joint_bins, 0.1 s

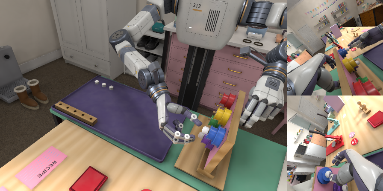R joints 63 17 -70 73 61 -22 108, 696 114 153, 7 99 -10, 90 -11 -42, 31, tips 15 24 124, 24 70 125, 6 70 125, -10 40 66, -21 39 60. L joints 110 64 -120 119 40 -43 81, 588 239 162, 28 -16 -95, -96 4 -29, 47, tips 15 -16 124, 24 -78 126, 7 -77 125, -10 -40 66, -21 -39 59. Torso joints 645. Base. Camera 1086 122 535, -73 -31 -60, -43 90 6

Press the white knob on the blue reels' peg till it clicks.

130 126 126 124 132 130 125 82 128 128 128 128 128 128 128 128 128 128 128 128 128 128 128 128 128 128 128 128 128 128 122 128 128 128 128 128 128 128 128 128 128 128 128 128 128 128 128 128 128 128
